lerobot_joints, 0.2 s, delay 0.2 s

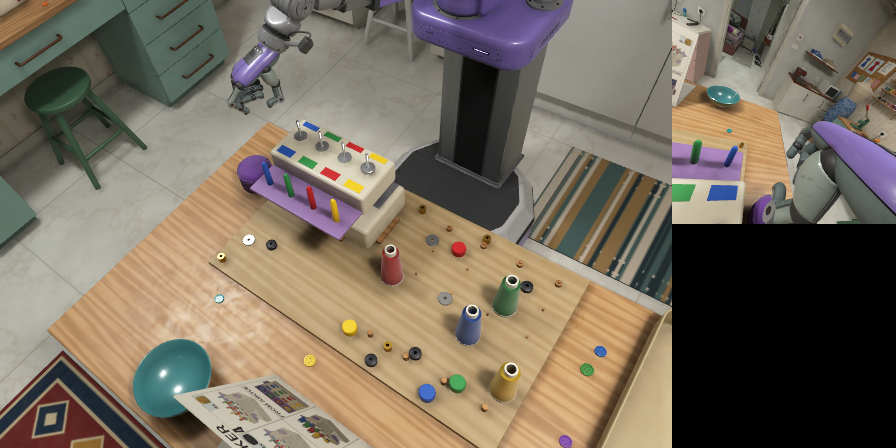R joints 9 105 56 -6 -62 20, 696 -102 288, 15 9 -99, 89 -44 9, 18, tips 17 22 105, 17 74 105, 6 36 86, -9 31 78, -18 32 70. Torso joints 693. Base. Camera 1187 608 1037, -39 -43 -81, -62 77 -11
{"j1.pos": 9.3, "j2.pos": 105.2, "j3.pos": 55.7, "j4.pos": -5.8, "j5.pos": -62.4, "j6.pos": 20.1, "grip.pos": 20, "thumb_x.pos": 16.6, "thumb_y.pos": 21.9, "thumb_z.pos": 104.6, "index_x.pos": 16.7, "index_y.pos": 74.0, "index_z.pos": 105.4, "middle_x.pos": 6.2, "middle_y.pos": 36.4, "middle_z.pos": 86.3, "ring_x.pos": -9.0, "ring_y.pos": 31.2, "ring_z.pos": 78.2, "little_x.pos": -18.3, "little_y.pos": 32.3, "little_z.pos": 69.6, "t1.pos": 692.8, "forward.pos": 0.0, "left.pos": 0.0, "turn_left.pos": 0.0}

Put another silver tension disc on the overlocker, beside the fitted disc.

{"j1.pos": 9.2, "j2.pos": 105.2, "j3.pos": 54.9, "j4.pos": -5.8, "j5.pos": -62.4, "j6.pos": 20.1, "grip.pos": 20, "thumb_x.pos": 16.7, "thumb_y.pos": 22.2, "thumb_z.pos": 104.5, "index_x.pos": 16.3, "index_y.pos": 73.8, "index_z.pos": 105.3, "middle_x.pos": 6.1, "middle_y.pos": 36.6, "middle_z.pos": 86.5, "ring_x.pos": -9.0, "ring_y.pos": 31.1, "ring_z.pos": 77.7, "little_x.pos": -18.1, "little_y.pos": 32.5, "little_z.pos": 70.3, "t1.pos": 692.8, "forward.pos": 9.7, "left.pos": -66.6, "turn_left.pos": 3.3}
